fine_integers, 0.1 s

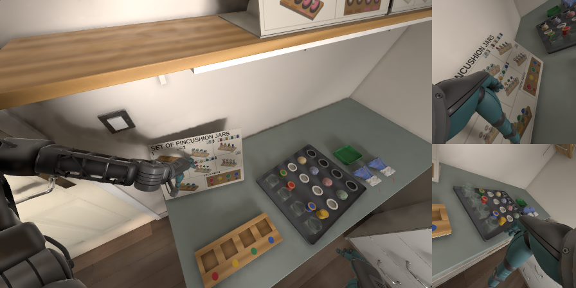R 383 -329 140, 0 0 -100, 100 1 0, 96, tips 15 -12 123, 21 106 124, 4 106 125, -13 107 122. L 393 284 166, 1 1 -100, -100 0 -1, 96, tips 15 12 123, 21 -106 124, 4 -106 125, -12 -107 121. Base. Head 30 53. Camera 225 37 751, 53 30 -79, 50 -87 0
38345,-32918,14017,22098,22306,73,9600,1502,-1209,12305,2108,10571,12422,397,10639,12530,-1253,10678,12159,39350,28401,16600,-22071,22110,21,9600,1500,1208,12305,2111,-10566,12424,399,-10620,12530,-1185,-10667,12143,0,0,0,5211,9172

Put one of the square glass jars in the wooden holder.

38332,-32907,14017,22099,22309,73,9600,1492,-1200,12307,2112,10562,12425,393,10631,12533,-1256,10666,12164,39348,28478,16534,-22133,22090,53,9600,1499,1196,12309,2112,-10563,12425,399,-10617,12531,-1350,-10695,12082,588,-432,186,5211,9172
